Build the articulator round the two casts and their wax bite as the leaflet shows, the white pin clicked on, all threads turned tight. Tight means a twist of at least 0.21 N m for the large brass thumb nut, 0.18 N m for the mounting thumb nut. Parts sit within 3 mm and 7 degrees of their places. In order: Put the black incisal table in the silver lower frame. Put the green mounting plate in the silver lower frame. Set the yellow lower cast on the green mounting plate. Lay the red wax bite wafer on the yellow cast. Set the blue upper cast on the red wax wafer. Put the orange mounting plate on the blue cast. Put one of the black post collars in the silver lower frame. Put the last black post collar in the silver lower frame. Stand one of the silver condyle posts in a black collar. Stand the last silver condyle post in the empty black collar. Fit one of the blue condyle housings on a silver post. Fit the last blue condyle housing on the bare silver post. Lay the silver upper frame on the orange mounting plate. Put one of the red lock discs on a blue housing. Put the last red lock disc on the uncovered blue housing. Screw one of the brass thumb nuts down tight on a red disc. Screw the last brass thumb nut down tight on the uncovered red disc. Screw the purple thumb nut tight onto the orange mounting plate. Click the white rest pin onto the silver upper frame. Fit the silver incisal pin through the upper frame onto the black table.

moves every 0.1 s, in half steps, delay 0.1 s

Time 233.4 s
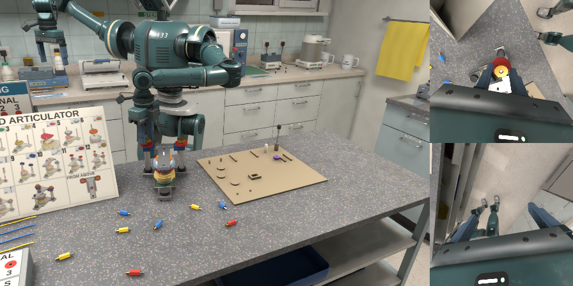C525 R338565576499600500408500539110e320509648 L443613496499600500534500594036e514559523

L500500500500386498500
L500500500498384498500
L500500500498384500500
L500500500498384500500
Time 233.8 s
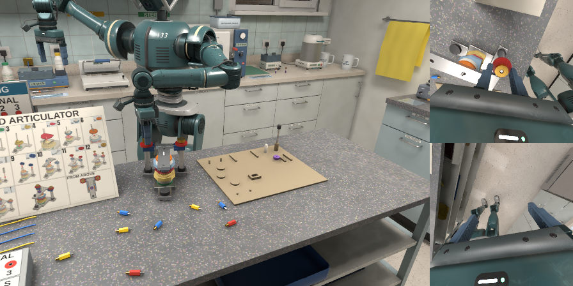C525 R338565576499600500408500539110e320509648 L443612496500600500452500588036e514560523

L500500500500384500500
L500500500500386500500e498500500
L500500500500384500500
L500500500500384498500
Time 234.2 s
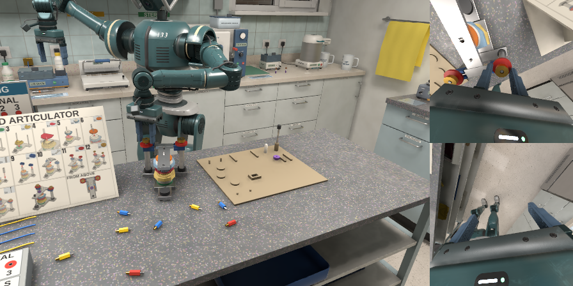C525 R338565576499600500408500539110e320509648 L443612496499600500403500523036e514562524

L500502500500384498500
L500500500500384500500
L500500500500384500500
L500500500500386498500
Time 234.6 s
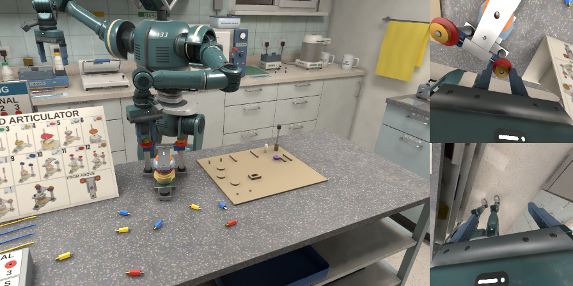C525 R338565576499600500408500539110e320509648 L443612496499600500426499433036e514563524

L500500500500386498500
L500500500498392498500e500500500
L500500500498432500500
L500500500500474500500
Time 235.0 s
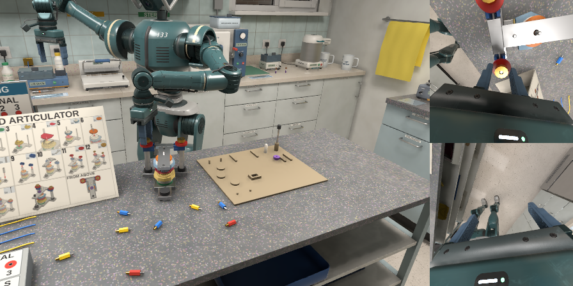C525 R338565576499600500408500539110e320509648 L443613496500600500484500401036e513564524

hold
hold
L500500500500500500485
hold
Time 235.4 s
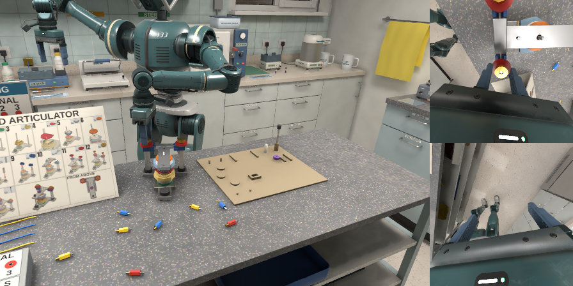C525 R338565576499600500408500539110e320509648 L443613496500600500488500401036e513564524

hold
hold
L500500500500508500500
L500500500500548500500
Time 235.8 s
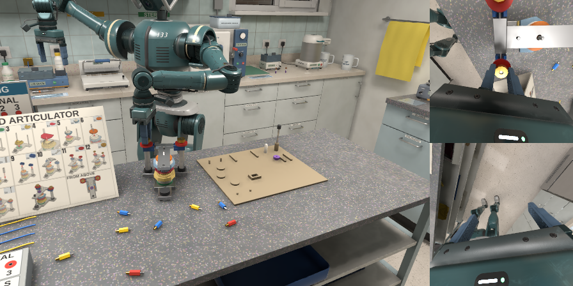C525 R338565576499600500408500539110e320509648 L443613496500600500487500401025e513564524

L500502500500590500500
L500502502500610500500
L500502502502614500500
L500502502502616500500
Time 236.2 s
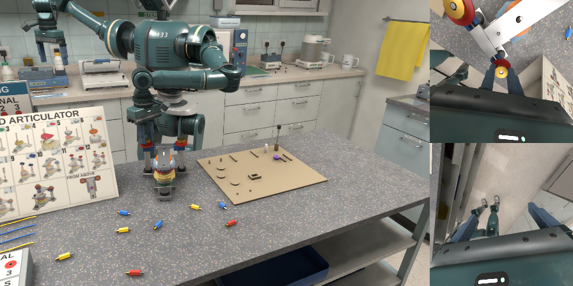C525 R338565576499600500408499539110e320509648 L443613495500600499431500427025e513563524

L500502502502616502500
L500502502502616500500
L502502502502616500500
L502502502502616500500
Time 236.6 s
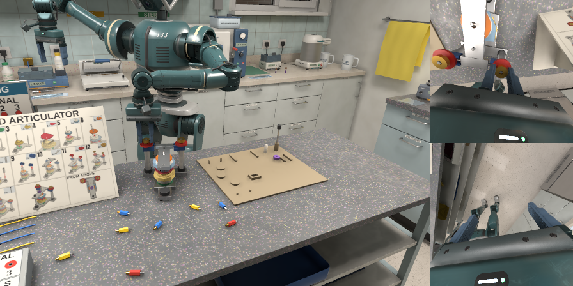C525 R338565576499600500408499539110e320509648 L443613495500600500400500503025e513562524

L502502502502616500500
L502502502502618500500
L504502503502616500500
L504502503502616500500
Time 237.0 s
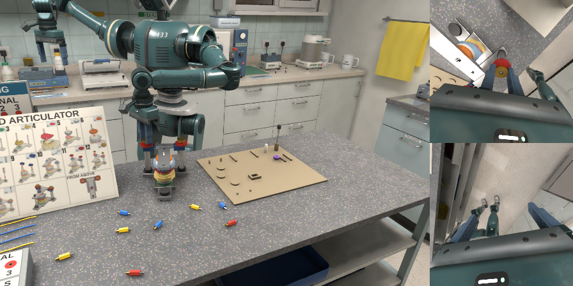C525 R337565576499600500408500539110e320509648 L443613495500600499436500577025e513561524

L504502503502616500500e502486498
L504502501502616500500
L504502501502616500500
L504502501502616500500
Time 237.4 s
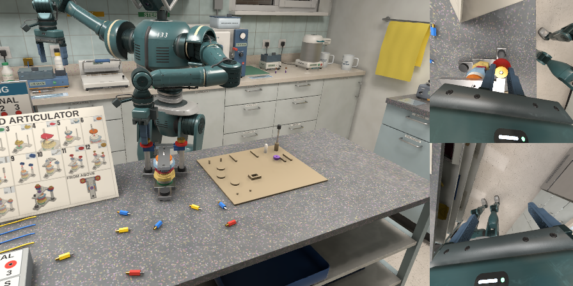C525 R337565576499600500408500539110e320509648 L443613496500600499516501599025e514559523

L504502501502614500500
L504502499502614500500
L504502499502616500500
L504502499500616500500
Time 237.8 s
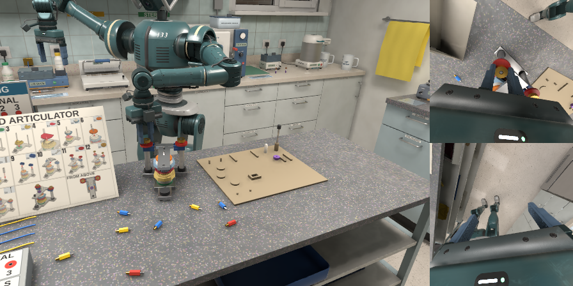C525 R338565576499600500408500539110e320509648 L443613496499600500584501554025e514559523

L502502498500616500500
L502502498500616500500
L502502498500616500500
L502502498500616500500
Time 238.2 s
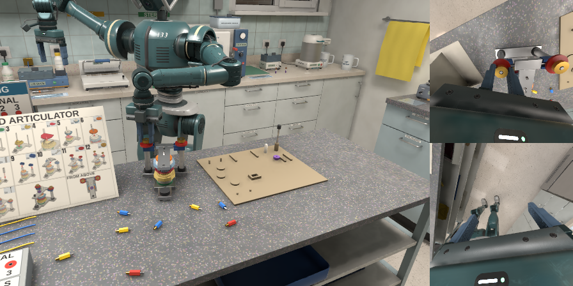C525 R338565576499600500408500539110e320509648 L443613496500600500596500473025e514558523

L500502498500608500500
L500502498500568500500
L500502498500526500511
hold
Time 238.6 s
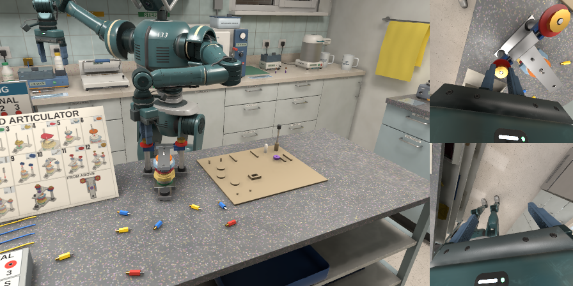C525 R338565576499600500408500539110e320509648 L443613496500600500563500422025e514558523

hold
hold
L500500502500492500500
L500498500500454500500
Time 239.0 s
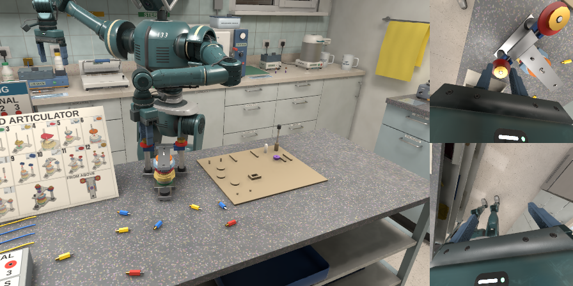C525 R338565576499600500408500539110e320509648 L443613496500600500563500422036e514558523

L500498500500410500500
L500498500500388500500e500500500
L500500500500386500500
L500500500500384500500
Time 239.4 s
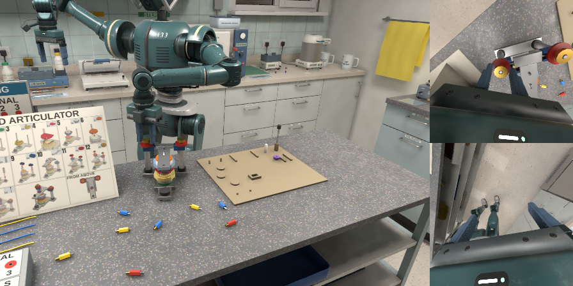C525 R338565576499600500408499539110e320509648 L443613496500600500597500475036e514558523

L500500500500384500500
L500500500500384500500
L500500500500386498500
L500500500500384498500e500500500
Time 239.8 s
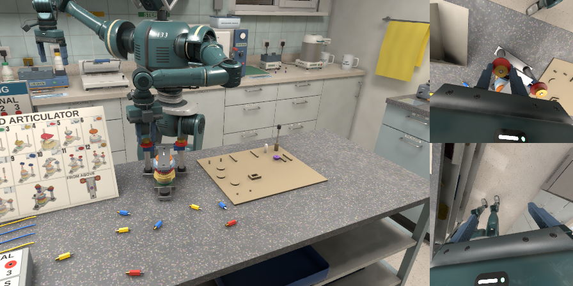C525 R338565576499600500408500539110e320509648 L443613496499600500583501556036e514559523

L498500500498384500500
L500500500498384500500
L500500502500384500500
L500500500500384500500
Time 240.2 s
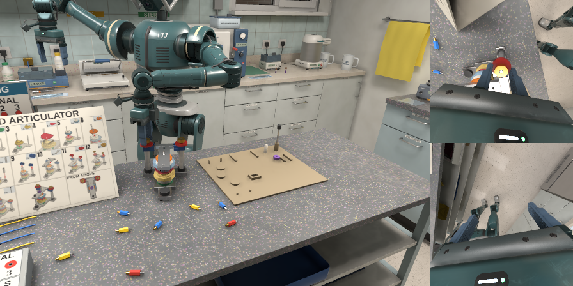C525 R338565576499600500408500539110e320509648 L443613496500600500513500599036e514560523

L500500500500386500500
L500500500500384498500
L500500500500384498500e500498500
L500500500500384500500
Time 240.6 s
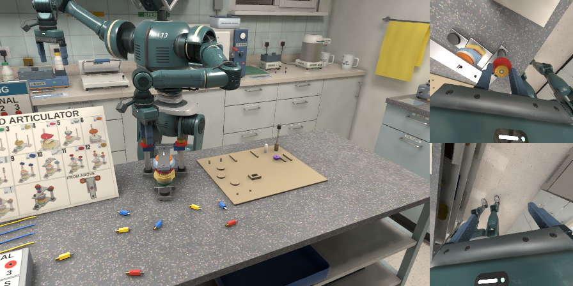C525 R338565576499600500408500539110e320509648 L443613496500600500434500576036e514561524

L500500500498384500500
L500502500500384498500
L500500500500384498500
L500500500500384500500
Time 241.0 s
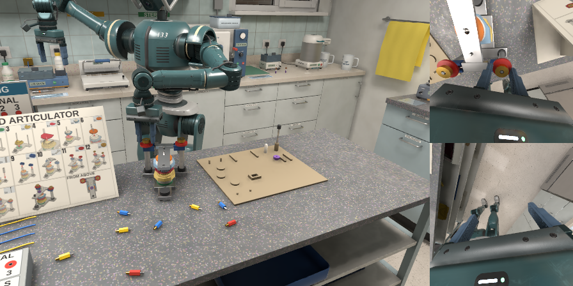C525 R338565576499600500408499539110e320509648 L443613496500600500400500502036e514562524

L500500500498384500500
L500500500500384498500
L500500500500386498500
L500500500500386500500
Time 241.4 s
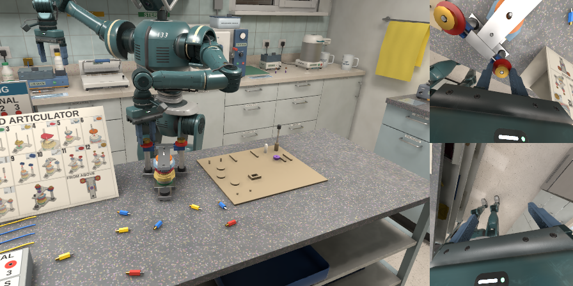C525 R338565576499600500408500539110e320509648 L443613496500600500441500419036e513564524

L500500500500392500500e500500500
L500500500500430500500
hold
hold
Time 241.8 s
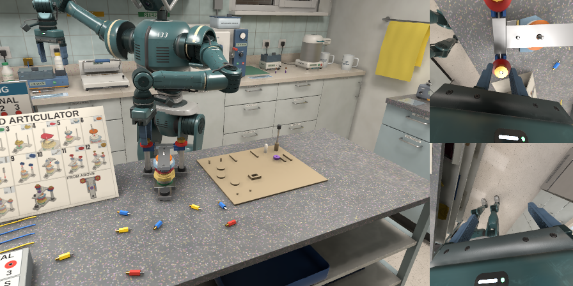C525 R338565576499600500408500539110e320509648 L443613496499600500489500401036e514564524

hold
L500500500500500500485
hold
hold
hold
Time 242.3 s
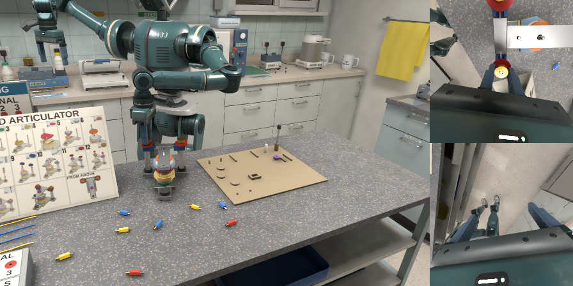C525 R338565576499600500408500539110e320509648 L443613496499600500489500401026e514564524

hold
hold
L500500500500526500500
L500502500500570500500
L500502500500602500500
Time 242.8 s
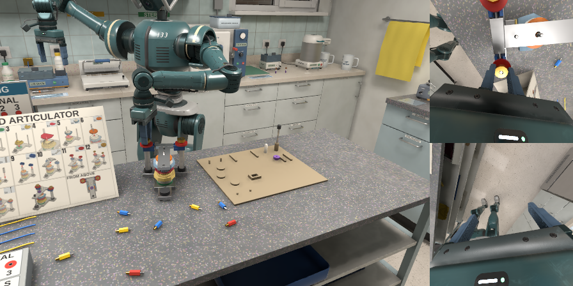C525 R338565576499600500408500539110e320509648 L443613496499600500475500403025e514564524

L500502502500614500500
L500502502500616500500
L500502502500618500500
L500502502502616500500
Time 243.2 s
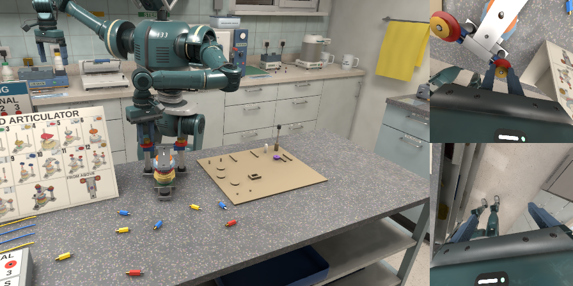C525 R338565576499600500408499539110e320509648 L443613495500600500412500452025e513563524

L502502502502616500500
L502502502502616500500
L502502502502616500500
L502502502502616500500
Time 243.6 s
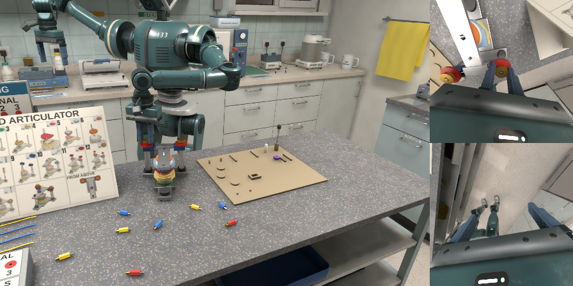C525 R337565576499600500408500539110e320509648 L443613495500600500410500544025e513562524

L502502502502616502500
L504502503502616502500
L504502503502616500500
L504502501502616500500e500488498
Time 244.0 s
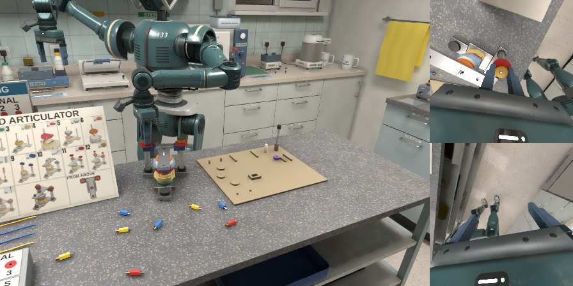C525 R337565576499600500408500539110e320509648 L443613496499600499463500593025e514561524

L504502501502616500500
L504502501500614500500
L504502501500616500500
L504502501500616500500
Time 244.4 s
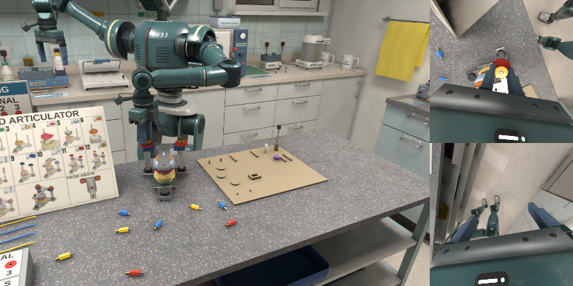C525 R337565576499600500408500539110e320509648 L443613496499600500546501589025e514559523

L504502499500614500500
L504502499500616500500
L502502498500616500500
L502502498502616500500
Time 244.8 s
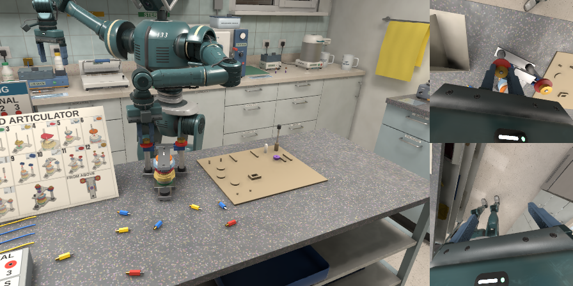C525 R337565576499600500408500539110e320509648 L443613496499600500597501525025e514558523

L502502498502616500500
L502502498500616500500
L502502498500616500500
L500502498500590500500
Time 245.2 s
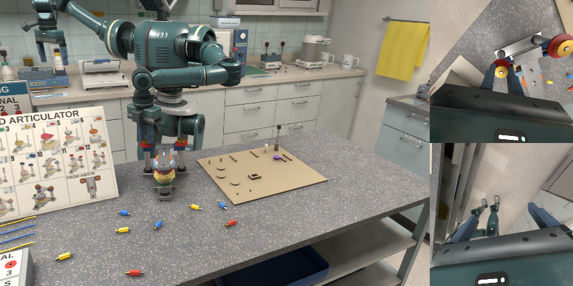C525 R338565576499600500408500539110e320509648 L443613496500600500576500435025e514558523

L500502498500544500500
L500502500500512500511
hold
hold
